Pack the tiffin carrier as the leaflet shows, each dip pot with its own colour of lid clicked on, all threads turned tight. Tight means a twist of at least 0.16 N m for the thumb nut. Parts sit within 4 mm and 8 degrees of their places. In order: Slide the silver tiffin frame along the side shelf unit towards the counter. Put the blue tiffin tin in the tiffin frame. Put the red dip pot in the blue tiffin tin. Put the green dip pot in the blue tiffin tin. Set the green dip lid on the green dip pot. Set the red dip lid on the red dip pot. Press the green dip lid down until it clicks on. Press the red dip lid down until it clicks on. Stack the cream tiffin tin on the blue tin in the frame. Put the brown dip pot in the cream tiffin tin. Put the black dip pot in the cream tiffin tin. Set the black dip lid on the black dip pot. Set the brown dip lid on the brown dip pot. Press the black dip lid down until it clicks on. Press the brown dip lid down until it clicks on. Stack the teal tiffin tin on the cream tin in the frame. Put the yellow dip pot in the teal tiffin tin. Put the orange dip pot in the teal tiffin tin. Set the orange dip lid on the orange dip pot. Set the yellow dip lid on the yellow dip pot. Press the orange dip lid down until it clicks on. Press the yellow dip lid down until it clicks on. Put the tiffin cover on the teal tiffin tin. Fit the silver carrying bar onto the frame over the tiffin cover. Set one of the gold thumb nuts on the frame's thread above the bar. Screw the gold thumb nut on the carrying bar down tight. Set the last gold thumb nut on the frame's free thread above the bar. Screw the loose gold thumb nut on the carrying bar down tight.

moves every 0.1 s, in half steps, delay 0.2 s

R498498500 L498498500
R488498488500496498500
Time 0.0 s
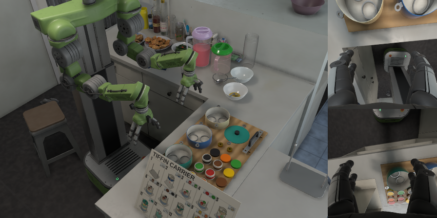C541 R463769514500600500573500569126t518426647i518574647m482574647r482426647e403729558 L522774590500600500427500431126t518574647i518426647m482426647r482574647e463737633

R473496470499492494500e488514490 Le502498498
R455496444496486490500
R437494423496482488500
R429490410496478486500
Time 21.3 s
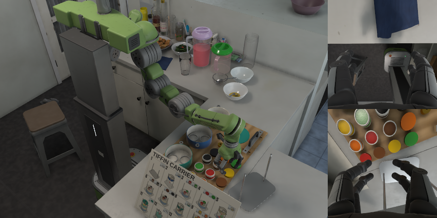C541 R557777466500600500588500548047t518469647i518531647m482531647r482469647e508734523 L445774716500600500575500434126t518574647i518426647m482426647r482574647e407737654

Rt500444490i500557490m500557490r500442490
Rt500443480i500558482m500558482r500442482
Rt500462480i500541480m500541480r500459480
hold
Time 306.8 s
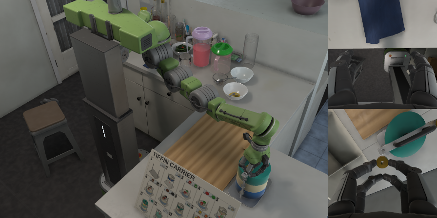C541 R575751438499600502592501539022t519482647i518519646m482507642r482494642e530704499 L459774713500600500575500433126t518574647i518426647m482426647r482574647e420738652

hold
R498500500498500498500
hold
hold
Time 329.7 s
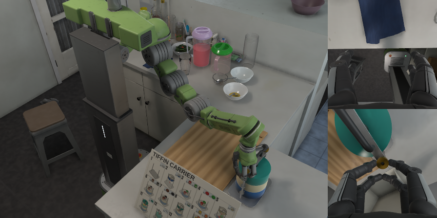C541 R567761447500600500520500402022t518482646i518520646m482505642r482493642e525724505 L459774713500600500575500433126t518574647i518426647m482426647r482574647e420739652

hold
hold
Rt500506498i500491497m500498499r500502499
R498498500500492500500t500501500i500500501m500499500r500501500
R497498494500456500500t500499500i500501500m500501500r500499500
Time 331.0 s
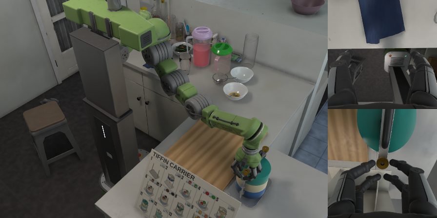C541 R569761443499600500588501453032t518477646i518524646m482510642r482488643e526719503 L459774713500600500575500433126t518574647i518426647m482426647r482574647e420739652

R514496502500396500500m500507502r500494502
R507498503500432500500m500504501r500496501
R500498502m500503501
hold
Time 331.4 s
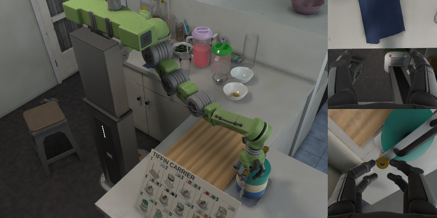C541 R572761443499600500596501527030t518478647i518524647m482520645r482480646e528714503 L459774713500600500575500433126t518574647i518426647m482426647r482574647e420739652

hold
Rt500506499i500495500m500496500r500504500
hold
R498498500500502498500t500506499i500495500m500495500
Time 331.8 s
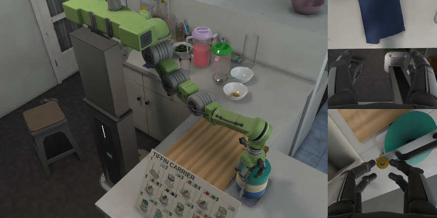C541 R573761443499600500592501539029t518479647i518523647m482522646r482478646e528714503 L459774713500600500575500433126t518574647i518426647m482426647r482574647e420739652

R498498500500504498500t501500500i500501500m500496500r500504500
Rm500496501r500504501
R496498501500508500500t500505499i500493498m500496499r500504499
R492498499500542500500t500510497i500486496m500490496r500509496
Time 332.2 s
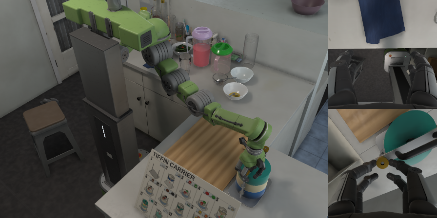C541 R573761443500600500593500537025t518480647i518522647m482517646r482482646e528714503 L459774713500600500575500433126t518574647i518426647m482426647r482574647e420739652

R486498500500580500500t500513495i500481493m500486493r500513493
R482498501500602500500r500511495
R481498505500610500500t500514495i500482494r500508498
R481498509500612500500m500496499r500505499
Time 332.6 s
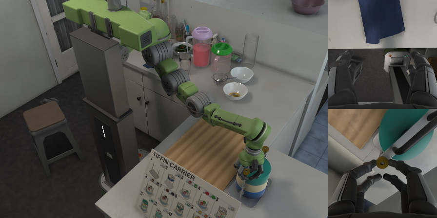C541 R571761443500600500600500491022t518482647i518520646m482506642r482493642e527717503 L459774713500600500575500433126t518574647i518426647m482426647r482574647e420739652

R483498511500610500500
R486498512500610500500
R488498516500610500500
R493498517500612500500
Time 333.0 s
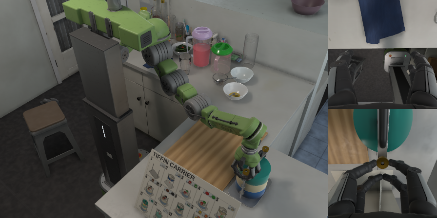C541 R568761444500600500571500430022t518482647i518520647m482506643r482494642e525720504 L459774713500600500575500433126t518574647i518426647m482426647r482574647e420739652

R495498517502604500500
R498498511502566500500
R499500504500526500500
hold
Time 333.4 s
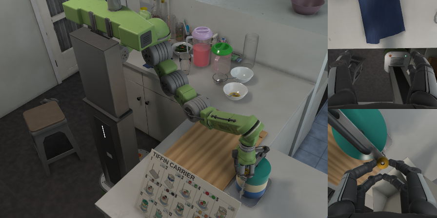C541 R567761447500600501501501400022t518482647i518520647m482506643r482494642e525725505 L459774713500600500575500433126t518574647i518426647m482426647r482574647e420739652

hold
R498498500t500510496i500486495m500496498r500503498
R498498500500492500500t500503499i500495499m500499500r500501500
R499498494500456500500t500499500i500501500m500501500r500499500
R500498488500416500500t500499500i500501500m500502500r500499500
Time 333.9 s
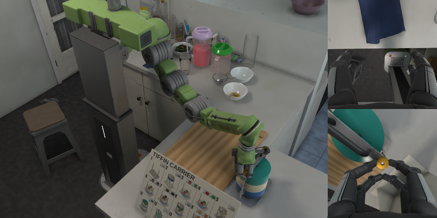C541 R567761447500600500500500400022t518482647i518520647m482506643r482494642e525725506 L459774713500600500575500433126t518574647i518426647m482426647r482574647e420739652

R502498486500394500500t500498500i500502500m500502500r500498500
R504498485500390500500t500498500i500502500m500503500r500497500
R506498487500390500500t500496500i500504500m500507501r500492501
R511498490500390500500t500497499i500502499m500511502r500490502
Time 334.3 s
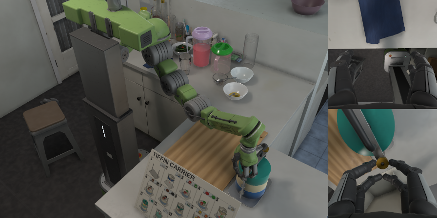C541 R568761445499600500555500417027t518479647i518522647m482508643r482492643e525722504 L459774713500600500575500433126t518574647i518426647m482426647r482574647e420739652

R513498494500388498500t500499500i500500499m500511503r500490503
R514498498500388498500m500508503r500492503
R514496500500390500500i500499500m500505502
R514498502500398500500r500497501
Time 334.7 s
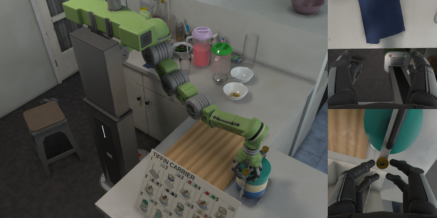C541 R570761443499600500596501471032t518476647i518524647m482517645r482483644e526718503 L459774713500600500575500433126t518574647i518426647m482426647r482574647e420739652

R509498503500434500500m500502500e504480501 Le500502500
R500498502500474500500r500498500e500490502
hold
Rr500499500
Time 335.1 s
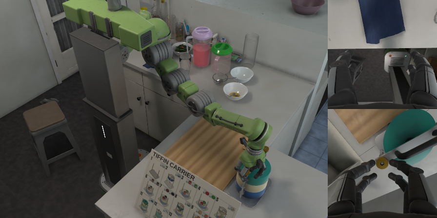C541 R573761443499600500592501538031t518477647i518523646m482522646r482478646e528713503 L459774713500600500575500433126t518574647i518426647m482426647r482574647e421739652

Rt500504499i500497500m500498500r500503500
Rt500506499i500495500m500496500r500504500
Rt500506500r500504500
R496498501500502500500t500499500i500501500m500496500r500504500
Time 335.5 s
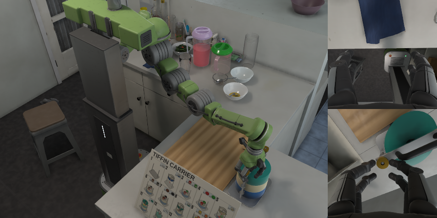C541 R573761443499600500592501539026t518480646i518522647m482521646r482479646e528714503 L459774713500600500575500433126t518574647i518426647m482426647r482574647e421739652

Rt500499500m500496500r500504500
R498500500500504498500t500504499i500495499m500498500r500502500
R496498501500510498500t500509497i500488496m500492497r500507497
R490498500500542500500t500513496i500482494m500487495r500513495
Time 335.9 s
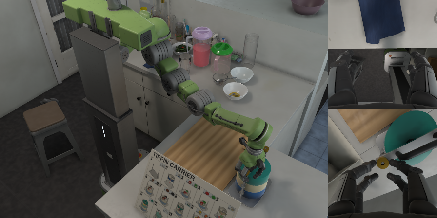C541 R573761443499600500593501538028t518480647i518523647m482517646r482483646e528714503 L459774713500600500575500433126t518574647i518426647m482426647r482574647e421739652

R486498500500580500500t500513495i500482493m500486494r500514494
R482498501500602500500m500491496
R481498505500608500500t500513495i500482494r500505498
R481498507500610500500m500496499r500504499
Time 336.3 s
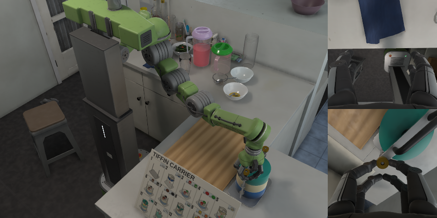C541 R571761443500600500600500500022t518482646i518520646m482507642r482494642e527715503 L459774713500600500575500433126t518574647i518426647m482426647r482574647e421739652

R483498511500612500500
R486498514500612500500
R488498514500610500500
R490498516500610500500
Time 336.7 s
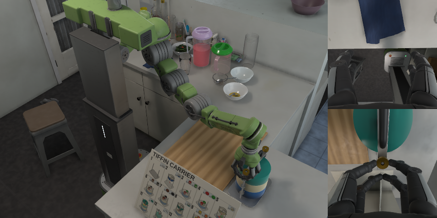C541 R568761445500600500563500423022t518482646i518520646m482506643r482494643e525721504 L459774713500600500575500433126t518574647i518426647m482426647r482574647e421739652

R495498517500604500500
R498498511500568500500
hold
hold
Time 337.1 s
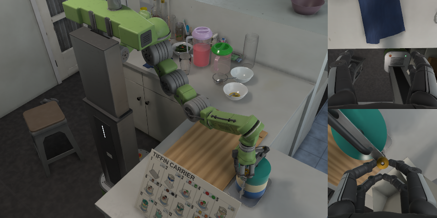C541 R567761447500600500501500400022t518482646i518520647m482506643r482494643e524725506 L459774713500600500575500433126t518574647i518426647m482426647r482574647e421739652

hold
Rt500507498i500491497m500498499r500502499
R498498500500492500500t500501500i500499500m500499500r500501500
R497498494500456500500t500499500i500501500m500501500r500499500
R498498488502416500500t500499500i500501500m500502500r500498500
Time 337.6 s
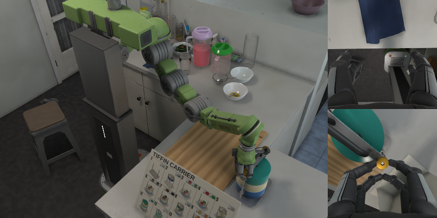C541 R567761447500600500500500400023t518482647i518520647m482506643r482494643e525725506 L459774713500600500575500433126t518574647i518426647m482426647r482574647e421739652

R502498486502394500500t500498500i500502500m500503500r500497500
R506498485500390498500t500497500i500502500m500503500r500497500
R508498489500390498500t500497499i500503499m500504500r500496500
R511498490500390500500
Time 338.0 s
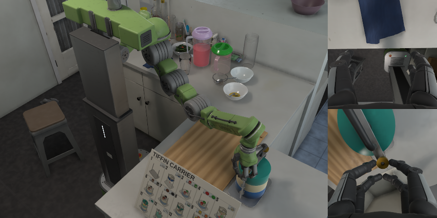C541 R567761445499600501547501412027t518480647i518522647m482508643r482492643e525722504 L459774713500600500575500433126t518574647i518426647m482426647r482574647e421739652

R513496494498390500500i500499500m500508502r500491502
R514498496498390500500m500509503r500491503
R514498500500390498500m500509503r500491503
R512498502500396500500t501500501m500506502r500494502
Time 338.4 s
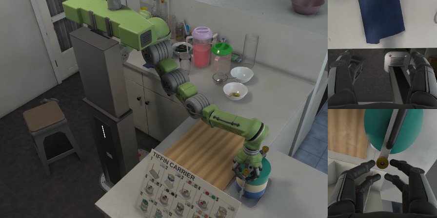C541 R570761443499600500598501480032t518477646i518524646m482514644r482485644e527717503 L459774713500600500575500433126t518574647i518426647m482426647r482574647e421739652

R507500503500434500500
R500498502500474500500m500502501
hold
R496498501
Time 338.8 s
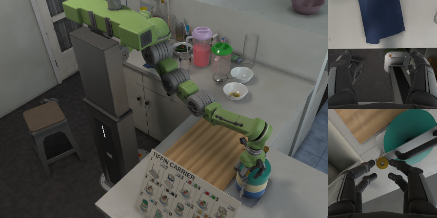C541 R573761443499600500593501537030t518477647i518523647m482521646r482478646e528714503 L459774713500600500575500433126t518574647i518426647m482426647r482574647e421739652

Rt500504500i500497500m500497500r500502500
Rt500506500i500495500m500495500r500504500
Rt500506500i500495500m500494500
R498498500500502500500t500505500i500500499m500495500r500504501
Rt500501499i500500499r500504500
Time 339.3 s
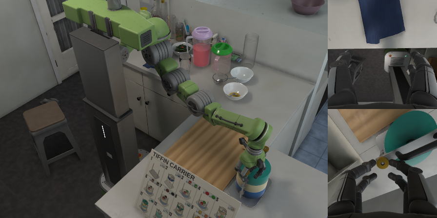C541 R573761443499600500592501539025t519481647i518521647m482519647r482480646e528714503 L459774713500600500575500433126t518574647i518426647m482426647r482574647e421739652

R496498501500504498500t500506497i500491497m500494497r500505498
R496498501500510498500t500510496i500484495m500489495r500510495
R492498499500542500500t500513495i500480493m500485493r500514494
R486498500500580500500m500489496r500511496
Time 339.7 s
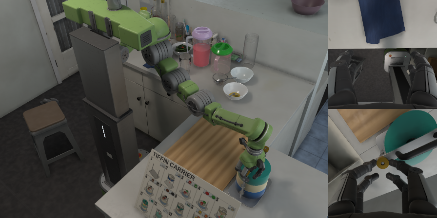C541 R573761443500600500593500537024t519481647i518522647m482515646r482484646e528714503 L459774713500600500575500433126t518574647i518426647m482426647r482574647e421739652

R482498501500602500500t500513495i500482494m500494498r500506498
R481498505500608500500m500496499
R481496507500610500500
R483498511500612500500
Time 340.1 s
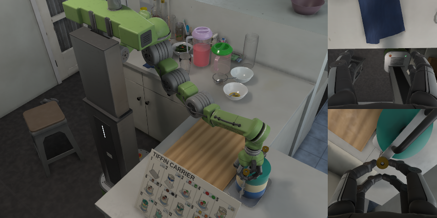C541 R571761443500600500600500491022t519482647i518520646m482505642r482493643e527717503 L459774713500600500575500433126t518574647i518426647m482426647r482574647e421739652

R486498512500610500500
R488498516500610500500
R491498518500610500500
R495498517500604500500
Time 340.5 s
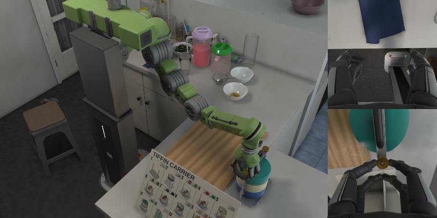C541 R568761445500600500556500417022t519482647i518520647m482505642r482493643e525723505 L459774713500600500575500433126t518574647i518426647m482426647r482574647e421739652

R498498511502566500500
R497498505502526500500
hold
hold
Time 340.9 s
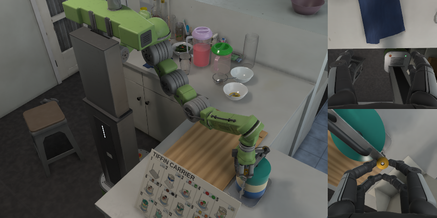C541 R567761447500600500502500400022t519482647i518520647m482505642r482493643e524725506 L459774713500600500575500433126t518574647i518426647m482426647r482574647e421739652

Rt500510497i500486496m500497499r500503499
R498498500500492500500t500503499i500495499m500499500r500501500
R499498494500456500500t500499500i500501500m500501500r500499500
R500498488500416500500t500499500i500501500m500501500r500499500
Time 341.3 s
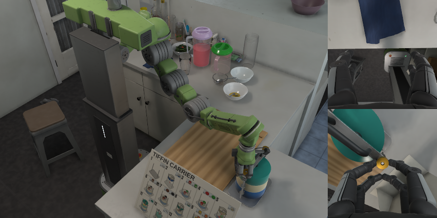C541 R567761447500600501501501400022t519482647i518520647m482505643r482493643e524725506 L459774713500600500575500433126t518574647i518426647m482426647r482574647e421739652

R502498486500394500500t500498500i500502500m500502500r500498500
R504498487500390500500t500498500i500502500m500503500r500497500
R508498489500390498500t500496499i500504499m500504500r500496500
R511496490500390498500t500498500
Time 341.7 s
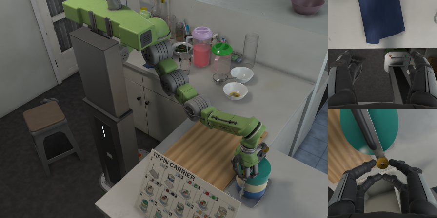C541 R568761445499600501556501417027t519479647i518522647m482507643r482491643e525722504 L459774713500600500575500433126t518574647i518426647m482426647r482574647e421739652

R513498492500390498500t500499500i500501500m500506501r500494501
R514498496500390500500i500499500m500509502r500493502
R514498500500390500500i500498500m500510503r500492503
R512498502498398500500m500508503r500493503
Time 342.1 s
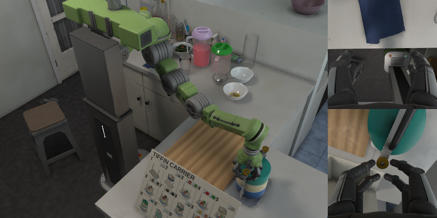C541 R571761443500600501600501490032t519477647i518525647m482514644r482485644e527717503 L459774713500600500575500433126t518574647i518426647m482426647r482574647e421739652

R507498503498434498500m500505502
R500498502500474498500m500503501
hold
R496498501500500500500r500499500
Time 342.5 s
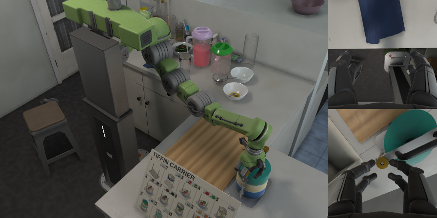C541 R573761443500600500592500538031t519477647i518524646m482521646r482478647e528715503 L459774713500600500575500433126t518574647i518426647m482426647r482574647e421739652

R498498500m500501500
hold
hold
Rt500503500i500498500m500497500r500503500
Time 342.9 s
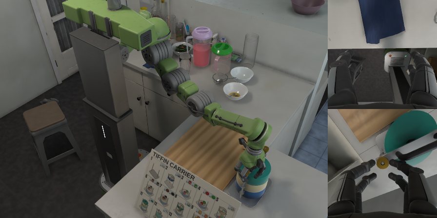C541 R573761443500600500592500539031t519477647i518524646m482522647r482477647e528715503 L459774713500600500575500433126t518574647i518426647m482426647r482574647e421739652

R496498503500502500500t500505500i500495500m500495500r500505500
Rt500505500r500505500
R496498501500502500500t500506500i500495500m500495500r500505500
R498498500500504500500t500503499i500496499m500497499r500503499
R496498501500510500500t500507497i500490497m500492497r500509497
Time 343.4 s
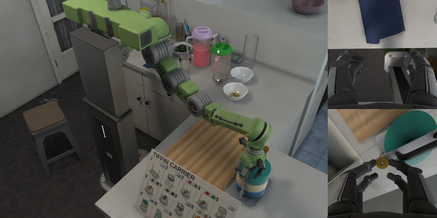C541 R573761443500600500592500538026t519480647i518522647m482518647r482482647e528715503 L459774713500600500575500433126t518574647i518426647m482426647r482574647e421739652

R492498499500542500500t500511495i500483493m500487494r500514494
R486498500500580500500t500512495i500483493m500487495r500513494
R482498501500602500500t500513495i500482493m500490496r500510496
R481498505500608500500m500495498r500505498
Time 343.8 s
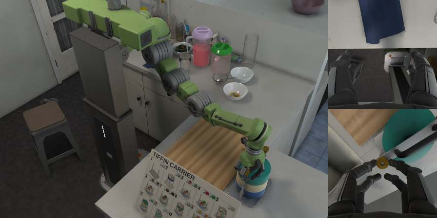C541 R572761443499600500600501510023t519482647i518520646m482507642r482494642e527716503 L459774713500600500575500433126t518574647i518426647m482426647r482574647e421739652

R481498509500610500500i500483494
R483498511500610500500
R486498512500610500500
R488498516500610500500
